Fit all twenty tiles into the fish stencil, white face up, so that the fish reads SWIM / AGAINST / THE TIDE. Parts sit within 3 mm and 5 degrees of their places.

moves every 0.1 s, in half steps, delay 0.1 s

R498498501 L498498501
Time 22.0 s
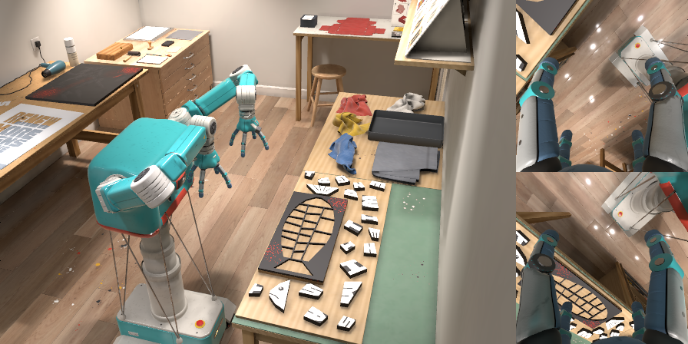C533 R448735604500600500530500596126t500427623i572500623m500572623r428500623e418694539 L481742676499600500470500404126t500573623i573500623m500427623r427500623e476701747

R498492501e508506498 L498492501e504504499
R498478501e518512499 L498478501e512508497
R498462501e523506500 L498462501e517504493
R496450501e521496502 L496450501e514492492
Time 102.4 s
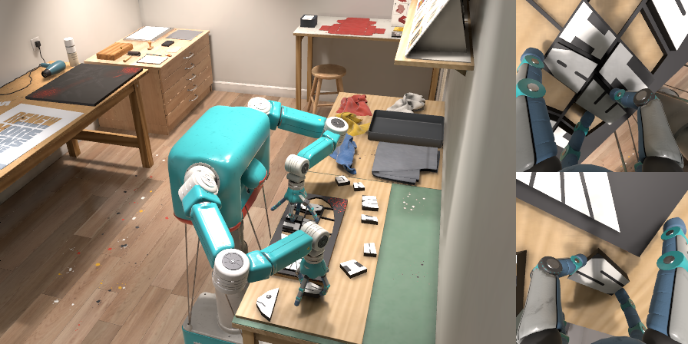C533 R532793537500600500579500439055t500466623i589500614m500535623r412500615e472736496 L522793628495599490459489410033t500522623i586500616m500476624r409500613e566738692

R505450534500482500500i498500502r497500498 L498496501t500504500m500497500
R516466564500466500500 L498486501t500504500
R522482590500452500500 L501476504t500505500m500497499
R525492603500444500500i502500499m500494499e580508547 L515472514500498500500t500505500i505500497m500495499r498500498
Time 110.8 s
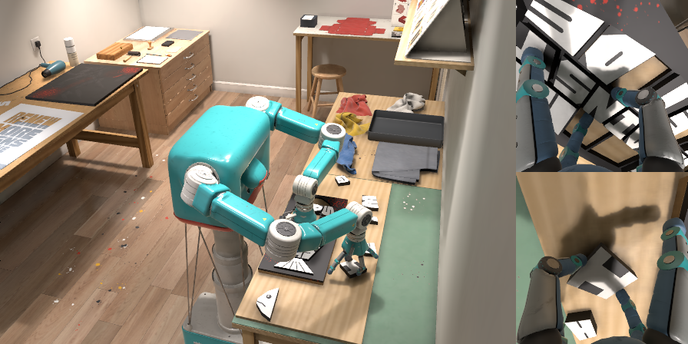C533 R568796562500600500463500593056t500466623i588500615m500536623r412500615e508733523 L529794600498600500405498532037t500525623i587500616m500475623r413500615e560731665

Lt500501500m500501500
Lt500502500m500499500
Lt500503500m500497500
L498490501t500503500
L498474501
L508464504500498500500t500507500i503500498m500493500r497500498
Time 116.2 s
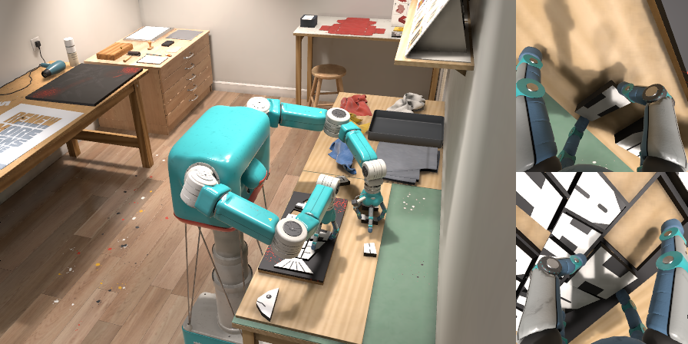C533 R545791600493600504591508459059t500465623i587500616m500537623r414500616e512741535 L593796627500600500401500517056t500534623i587500615m500465623r410500614e568728694

R498486501m500503500 L489446499499492498500
R497474499499498498500t500497500i503500498m500501500r497500498 L480450496500482500500
R492470490499486498500i506500496r494500496 L468464492501464502500
R483474476500470500500i507500495r492500495 L454480488501448502500
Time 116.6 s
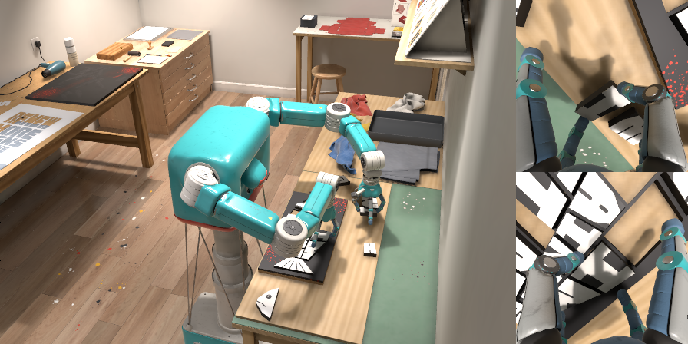C533 R545787599494600504592507463064t500461623i590500614m500539623r411500614e513739534 L589787627500600500400500502056t500534623i587500616m500465623r413500616e569723695

R469484460500448500500i506500495r493500495 L442492484499438503500
R460492446499428498500 L437496484498430501500
R456498439499418498500 L435498482498426501500
R455498437500416500500i502500498r498500498e463480441 L432498481499426503500
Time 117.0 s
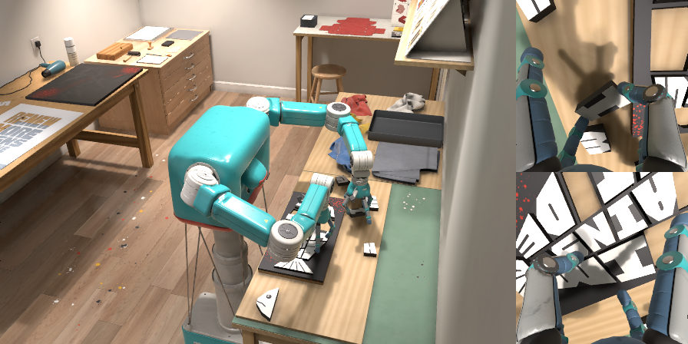C533 R538785590494600501600506502065t500461623i594500610m500539623r406500610e509737527 L578786624499600499408499460056t500534623i587500616m500465623r413500616e569723695

R455498437502416499500e459478442 L433498483499426503500
R456496439501418497500i503500497 L435498482499426503500
R456498439501418497500 L435498482498428501500
R455496437500416500500 L433496483498426501500
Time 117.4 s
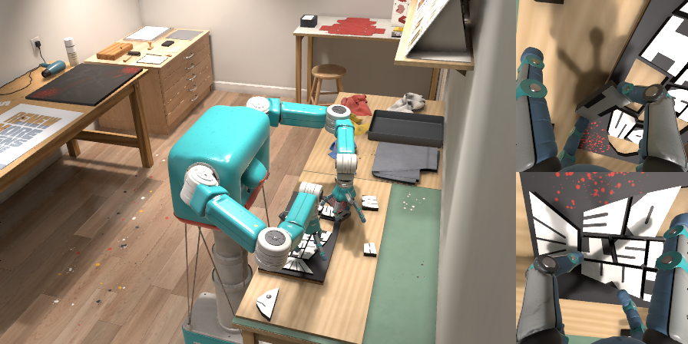C533 R528786574496600498575504566065t500461623i594500610m500539623r406500610e497732511 L562786619498600497448497415056t500534623i587500616m500465623r413500616e569726692

R455496437500416500500i502500498 L433498483498426501500
R456498439502418499500 L435498484498426501500
R456498439502418499500 L435498482498426501500
R458498438502416499500 L433498483496426501500
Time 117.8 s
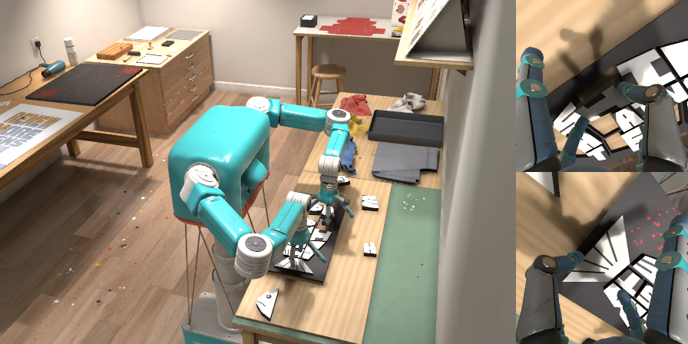C533 R519786561499600497523503597065t500461623i594500611m500539623r406500610e483727500 L548786615500600496500496400056t500534623i587500616m500465623r413500616e568728687

R455498437502416499500 L433498483497426499500
R455496437503416501500 L435498482497428499500e486526458
R455496437503416501500 L435496482497426499500
R457498437503416501500 L433498483497426499500
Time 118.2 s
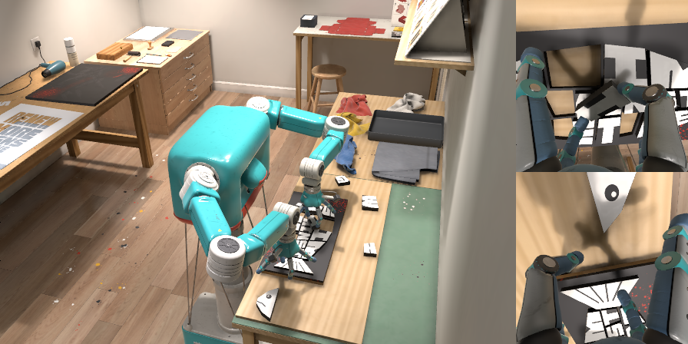C533 R511785549500600498469502595065t500461623i594500611m500539623r406500610e470722494 L536786612503600494545494411056t500534623i587500616m500465623r413500616e566731681

R456498439502416499500 L433498483497426499500
R455498437500416500500 L433498483499428498500
R455502437501416502500 L442500484499434498500
R458508440501420502500 L451504487499444498500
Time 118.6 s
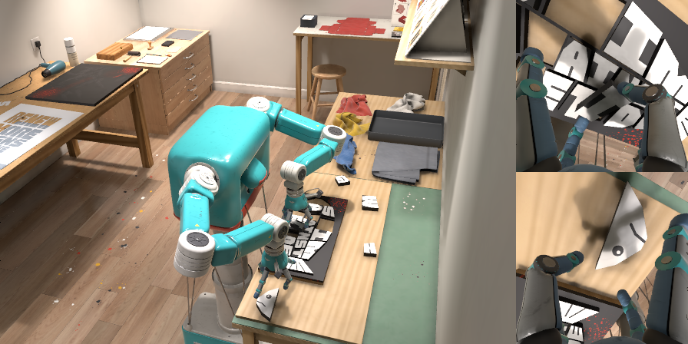C533 R501786535501600499419501559065t500461623i594500611m500539623r406500610e451713490 L522786608507600496584492447056t500534623i587500616m500465623r413500616e561736670

R470512455501440502500 L465508491498460501500e485510474
R480512473501462502500 L479508495498476501500e492498484
R492508488500480500500 L491504499500488500500
R497502497
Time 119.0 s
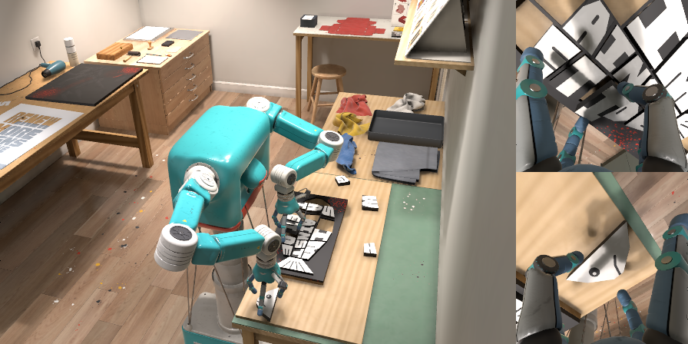C533 R496789527500600500403500523065t500461623i594500611m500539623r406500610e439708491 L516788606508600498595492471056t500534623i587500616m500465623r413500616e557738663

hold
hold
R496508499 L498500501
R491518499 L498506501499500503500
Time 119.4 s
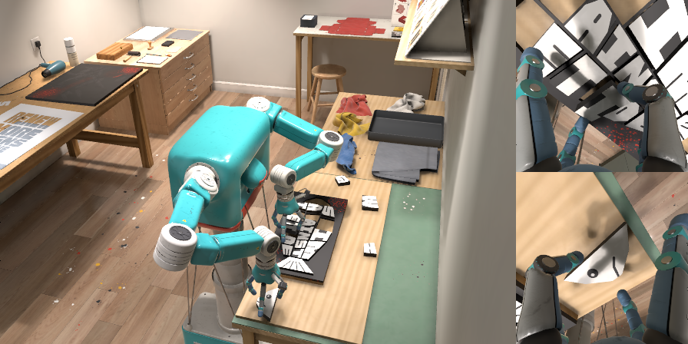C533 R496789527500600500403500523065t500461623i594500611m500539623r406500610e439708491 L516788606508600498595492471056t500534623i587500616m500465623r413500616e557738663

R493524498 L498510501
R497524499t500505500m500496500r498500498 L500510500
R500520500m500495500 L500510500
R498512501t500505500m500495500 L498510501
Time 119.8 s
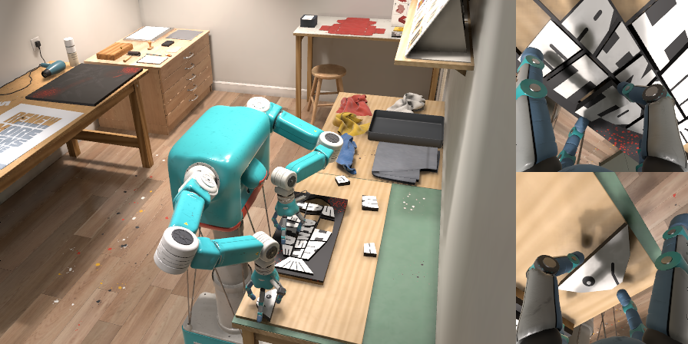C533 R495795526500600500403500523061t500463623i594500611m500538623r406500610e440710490 L516790606507600497596493472056t500534623i587500616m500465623r413500616e557739664

R498504501t500506500m500495500 L498508501
Rt500504500m500495500 L498508501
Rt500504499i502500498m500495499r499500499
R498498501i499500500r501500501
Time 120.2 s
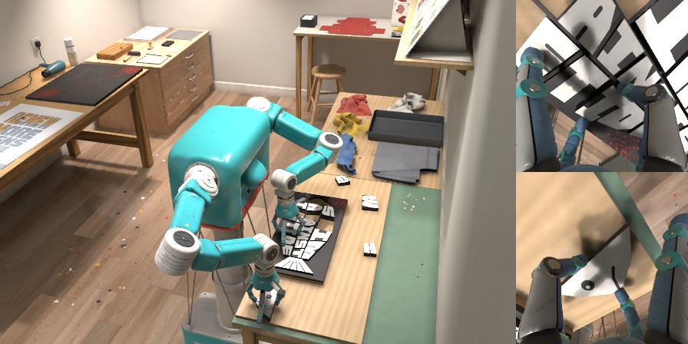C533 R495796526500600500403500523054t500467624i594500611m500534623r406500610e440711490 L516793606507600497596493472056t500534623i587500616m500465623r413500616e557741664

Rt500505498i499500501m500493498r502500501
Ri499500501r502500501
Rt500505499r501500501
Rr505500503
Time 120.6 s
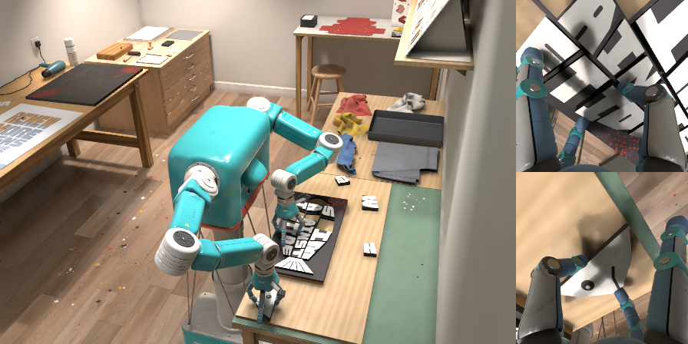C533 R495796526500600500403500523053t500467623i591500613m500533623r408500612e440712490 L516793606507600497596493472056t500534623i587500616m500466623r413500616e557741664

R498494501 Lt500497499m500504499
R498476501i499500500m500494499r503500502 Lt500499500m500501500
R500454500r502500501 Lt500501500m500499500
R500446500 Lt500502500m500498500
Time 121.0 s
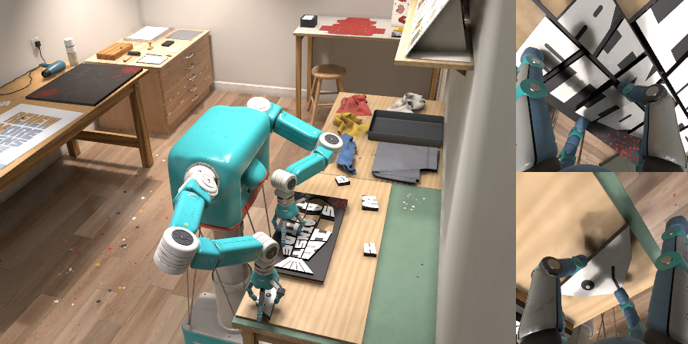C533 R494791526500600500403500523053t500468623i590500614m500534623r412500615e439709490 L516793606507600497596493471057t500535623i587500616m500465623r413500616e557741664

R500450500i496500502 L500496500t500503500m500496500
R500460500 L500480500t500503500
R500472500 L501464502i503500498r497500498
L510458516i506500495r494500496
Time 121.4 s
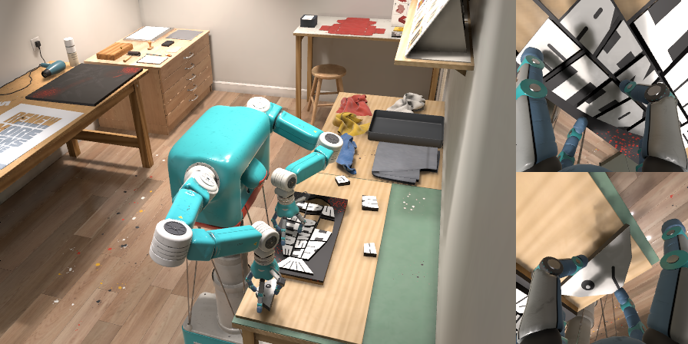C533 R495783526500600500403500523053t500468623i587500615m500534623r414500616e436704491 L516789606507600497596493472064t500539623i587500615m500462623r413500615e557739664

L522464535i507500494r493500495
R500496500 L544476559501498502500i506500495r494500495
L559490579
L566498587501500502500i502500499r498500498
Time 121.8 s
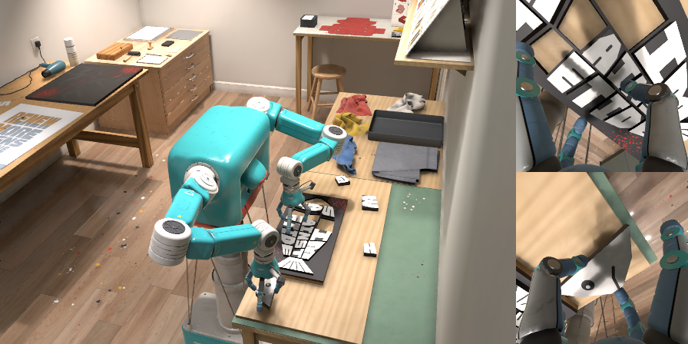C533 R495783526500600500403500523053t500468623i586500615m500534623r414500616e436704491 L523784616506600497596494472064t500539623i594500610m500461623r406500611e562736672

R500498500 L565498590i502500499r497500497
L565498590503500503500
L565498590
L567498589
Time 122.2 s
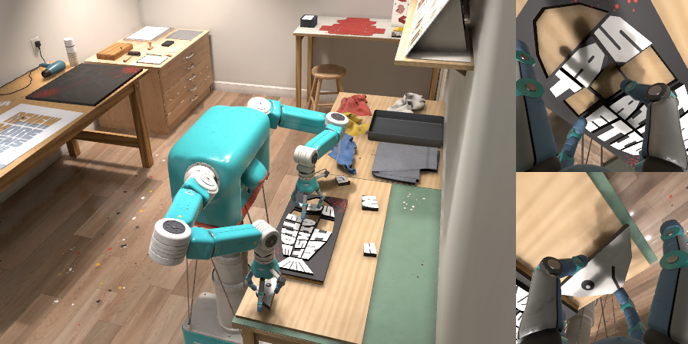C533 R495783526500600500403500523053t500468623i586500615m500534623r414500616e436704491 L537784635504600498596496472064t500539623i596500608m500461623r407500611e567735697

L565496590501500502500
L565498590
L567498589501500502500
L565498590503500503500
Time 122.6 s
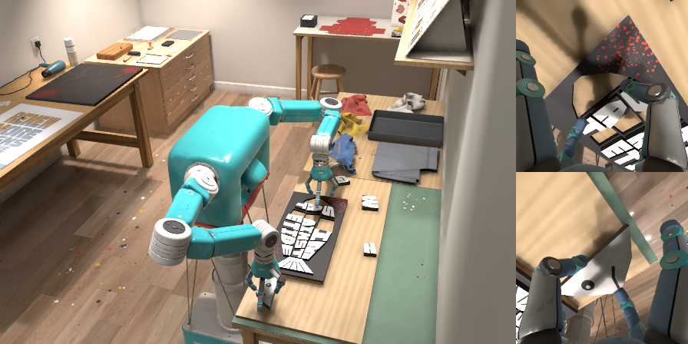C533 R495783526500600500403500523053t500468623i586500615m500534623r414500616e436704491 L551784654503600498596497472064t500539623i596500609m500461623r407500611e565731723

L567496589
L565496590501500502500
L562498587501500502500
L546498567
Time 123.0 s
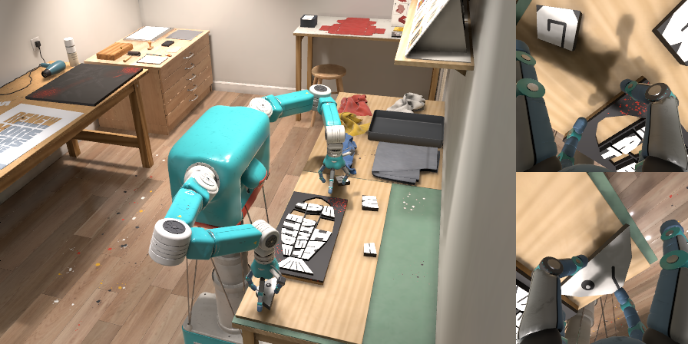C533 R495783526500600500403500523053t500468623i586500615m500534623r414500616e436704491 L566784674501600500596499472064t500539623i596500609m500461623r407500611e556724743

L528496539
L512498517
L504498505
hold
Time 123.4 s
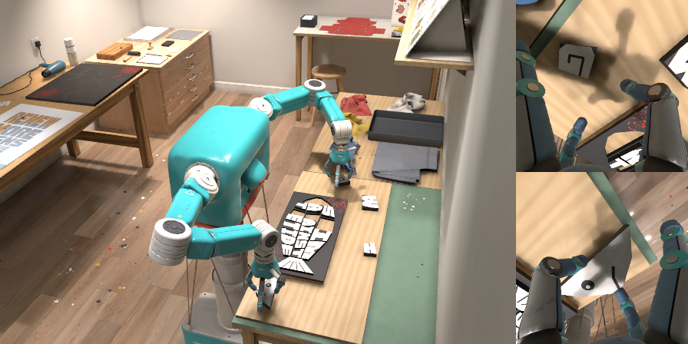C533 R495783526500600500403500523053t500468623i586500615m500534623r414500616e436704491 L571784681500600500596500472064t500539623i596500609m500461623r407500611e551721750

hold
B500500501
B500500510
B500500526
B500500545
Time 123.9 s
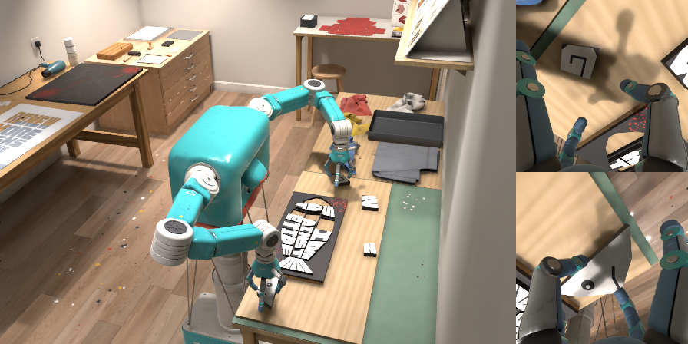C533 R497783526500600500402500521053t500468623i586500615m500534623r414500616e437704491 L571784683500600500596500473064t500539623i596500609m500461623r407500611e550721750

R501496502 L497498503 B500502557
B501503561
L500498502 B501504560
R500498500 B500506551
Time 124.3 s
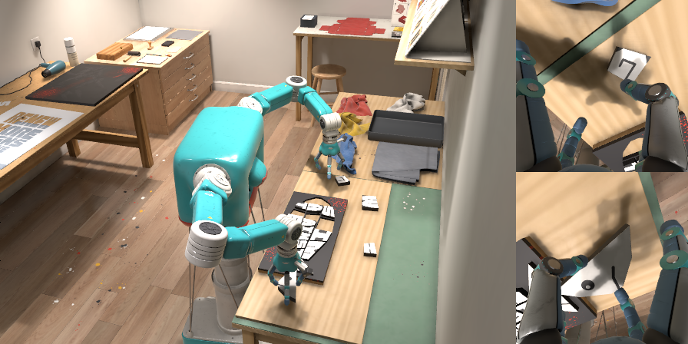C533 R514783533500600500400500505053t500468623i586500615m500534623r414500616e459704488 L561784699501600500599499490064t500539623i596500609m500461623r407500611e532721762

B500508537
B500509519
R498498500 L500498498
R496498498
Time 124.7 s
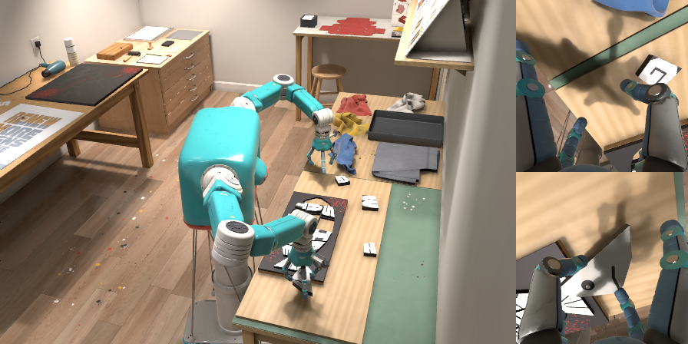C533 R523783537500600500400500496053t500468623i586500615m500534623r414500616e476705488 L556784707500600500600500498065t500539623i596500609m500461623r407500611e518721768

L498496498
hold
hold
R498496500
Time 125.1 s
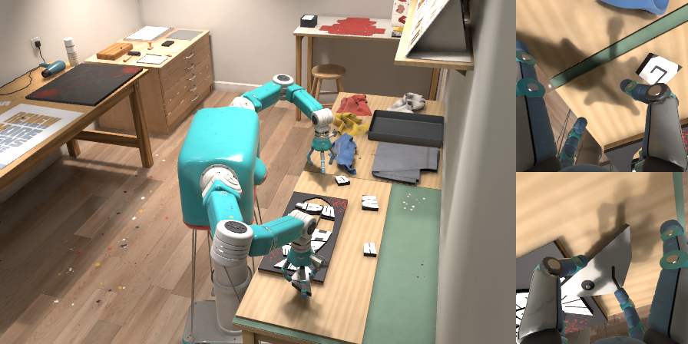C533 R522783537500600500400500496053t500468623i586500615m500534623r414500616e475704488 L555784707500600500600500498065t500539623i596500609m500461623r407500611e517721768

hold
hold
L500498500
Lt500497500m500502500r497500497 B500500500
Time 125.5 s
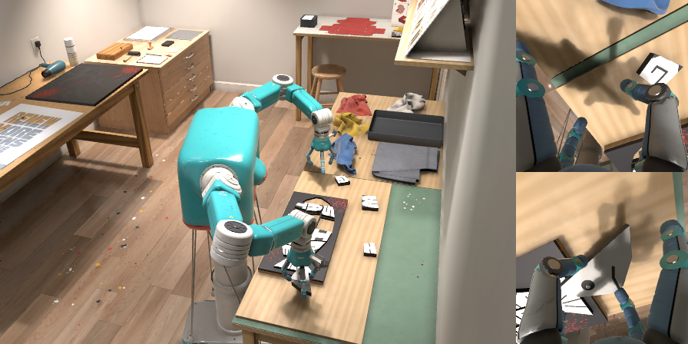C533 R522783537500600500400500496053t500468623i586500615m500534623r414500616e475704488 L555784707501600500600499498065t500539623i596500609m500461623r407500611e517721768

R501498516500508500500 L500498500500504500500t500496499m500505499r498500498
R504496538500516498500 L500496498500508500500t500498500m500502500r497500497
R516498567500530498500 L510500493500516500500r498500498
R524500595500544498500 L516502493500524500500r498500498
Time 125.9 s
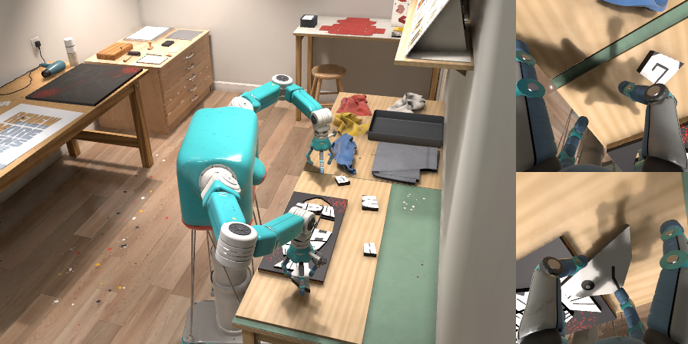C533 R523783543501600500400501505053t500468623i586500615m500534623r414500616e478706489 L555784707500600500600500494059t500536623i596500609m500464623r407500611e517721768

R523500611500552498500 L519500489500534500500
R521498613500552498500 L523500487500542500500r498500498
R523498613500552498500 L525500486500546500500r498500498
R523498613498554498500 L525500486500546500500r498500498
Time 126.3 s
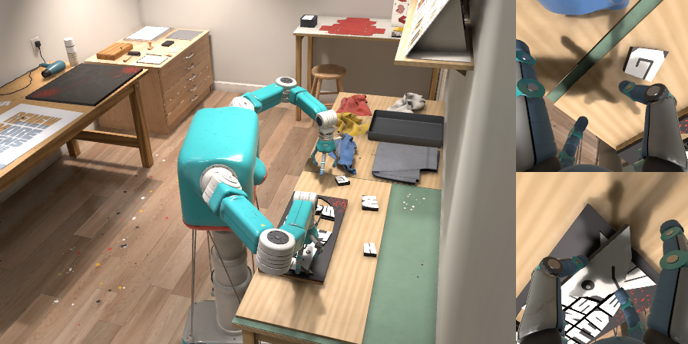C533 R529783566502600499408502540053t500468623i586500615m500534623r414500616e502719496 L560785704500600500595500468060t500537623i596500609m500463623r409500613e521723765

R523498615498554498500e606540598 L525500486500548500500
R523500613498552498500e593532604 L523502487500546500500
R523500613500552496500e579528611 L525502486500546500500
R523500613500554496500 L525500486500548500500
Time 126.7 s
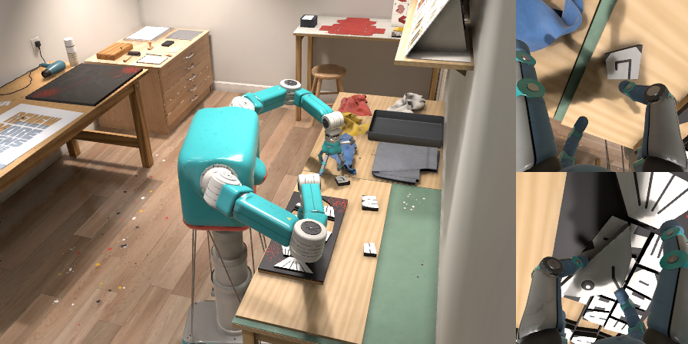C533 R535784593503600497435504576053t500468623i586500615m500534623r414500616e529730523 L567786701500600500575500434060t500537623i596500609m500463623r410500614e526725760

R523498613498554498500 L525498486500548500500
R523498613498552498500 L523500485500546500500
R523498613498552498500 L525502486500546498500
R523498613500552498500 L525502486500544498500
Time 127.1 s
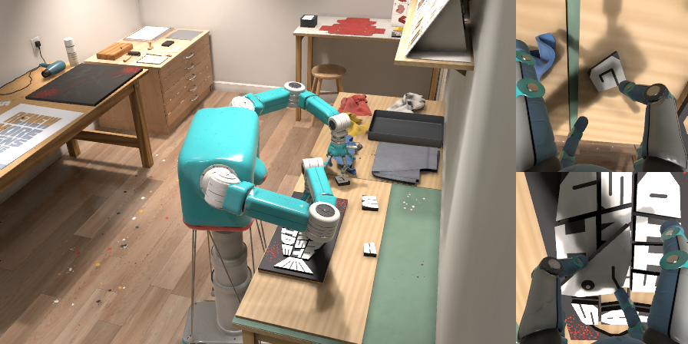C533 R540784618502600494469506595053t500468623i586500615m500534623r414500616e539734549 L573787698500600500547500412060t500537623i596500609m500463623r410500614e530726756

R523498613500552498500 L519504487500538500500
R523498611498552498500 L513508491502530500500
R523502611498552498500 L510514493500522500500
R523504611498550498500 L506516496500514500500
